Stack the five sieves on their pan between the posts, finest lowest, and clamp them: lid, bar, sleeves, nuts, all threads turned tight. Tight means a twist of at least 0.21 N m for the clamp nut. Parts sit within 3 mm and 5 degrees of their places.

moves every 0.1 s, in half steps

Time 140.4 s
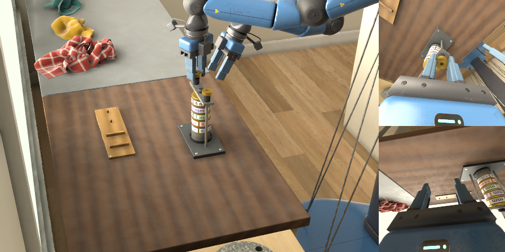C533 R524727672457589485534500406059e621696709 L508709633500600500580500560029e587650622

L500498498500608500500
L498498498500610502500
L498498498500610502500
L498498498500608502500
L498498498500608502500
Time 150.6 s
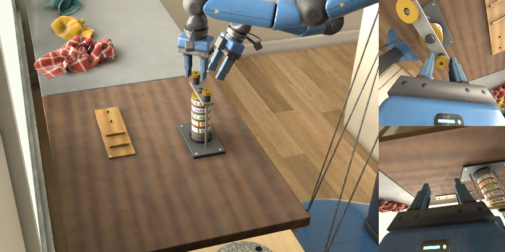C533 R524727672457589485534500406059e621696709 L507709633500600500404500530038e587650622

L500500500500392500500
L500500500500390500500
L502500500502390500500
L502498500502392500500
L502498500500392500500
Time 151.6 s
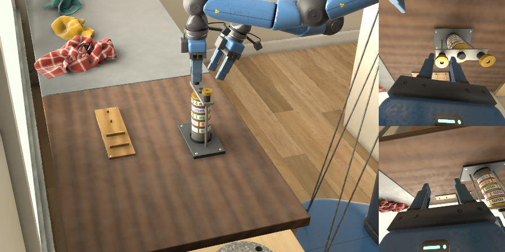C533 R524727672457589485534500406059e621696709 L507709633500600500509500400038e587650622

L500500500500392500500
L502500500502390500500
L502498500502390500500
L500500500500392500500
L500500500500392500500
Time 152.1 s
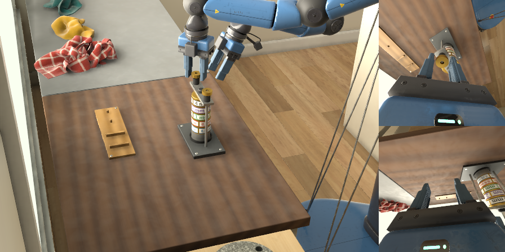C533 R524727672457589485534500406059e621696709 L507709633500600500594500467038e587650622

L500498502500392500500
L500498500500392500500
L500498500500392500500
L502500500500390500500
L502500500500392500500
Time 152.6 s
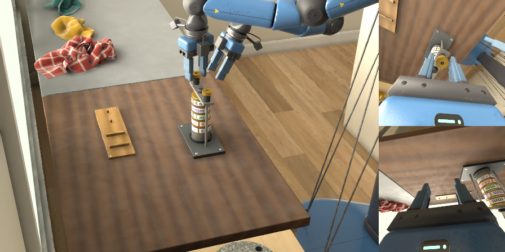C533 R524727672457589485534500406059e621696709 L507709633500600500583500556038e587650622

L500500500500398500462
L500498500500434500500
L500498500500482500500
L500500500500540500500
L500500500500586500500
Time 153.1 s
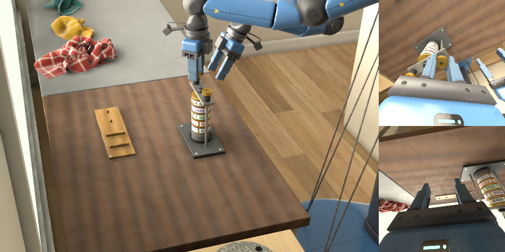C533 R524727672457589485534500406059e621696709 L507709633500600500549500587029e586650622

L500500498500606500500
L500500498500610502500
L500500498500610502500
L500500498500610500500
L498500498500610500500
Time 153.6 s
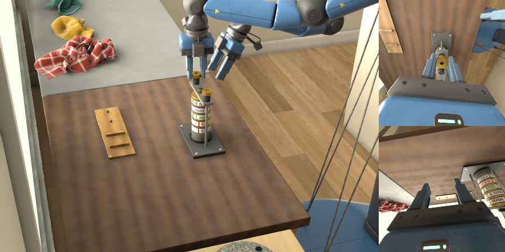C533 R524727672457589485534500406059e621696709 L508709633500600500600500503029e587650622

L498500498500610500500
L498500498500608502500
L498500498500608502500
L498500498500610502500
L496500499500610502500
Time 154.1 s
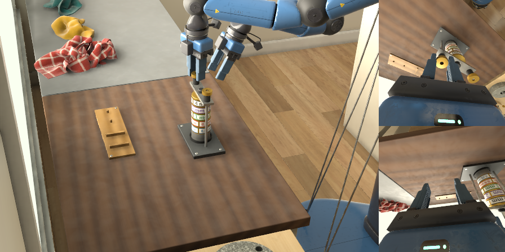C533 R524727672457589485534500406059e621696709 L508709633500600500553500415029e587650622

L496500499500610502500
L496500499500610502500
L496500499500608502500
L496500499500608502500
L496500501500610502500
